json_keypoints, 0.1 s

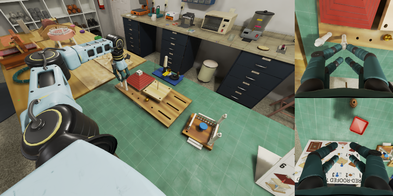R 379 -367 320, 0 0 -100, -17 99 0, 26, tips 19 -22 131, 19 21 131, -19 22 131, -19 -21 131. L 426 571 140, 0 0 -100, 13 -99 0, 9, tips 19 13 130, 19 -12 131, -19 -9 131, -19 11 131. Base. Camera 110 55 589, 49 46 -74, 68 -73 0
{"right": {"points": [379.0, -367.5, 440.1, 382.8, -390.1, 320.0, 375.1, -344.4, 320.2], "thumb": [18.7, -21.5, 131.4], "index": [18.6, 21.0, 130.6], "middle": [-18.6, 21.5, 131.3], "ring": [-18.6, -21.1, 130.9]}, "left": {"points": [425.1, 571.5, 259.7, 427.4, 557.0, 139.7, 423.7, 585.3, 139.6], "thumb": [19.1, 13.0, 130.5], "index": [18.6, -11.7, 130.7], "middle": [-18.6, -8.8, 131.0], "ring": [-18.6, 10.9, 130.8]}, "base": [0.0, 0.0, 0.000]}

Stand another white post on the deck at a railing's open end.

{"right": {"points": [379.0, -367.7, 440.1, 382.7, -390.0, 320.0, 375.1, -344.6, 320.2], "index": [18.6, 20.7, 130.5], "middle": [-18.6, 21.4, 131.4], "ring": [-18.6, -21.4, 130.9]}, "left": {"points": [425.1, 571.5, 259.6, 427.5, 556.9, 139.7, 423.8, 585.3, 139.6], "thumb": [18.1, 15.7, 130.4], "index": [18.6, -9.7, 130.7], "middle": [-18.6, -3.8, 131.0], "ring": [-18.6, 6.9, 130.8]}, "base": [0.1, 0.0, 0.000]}
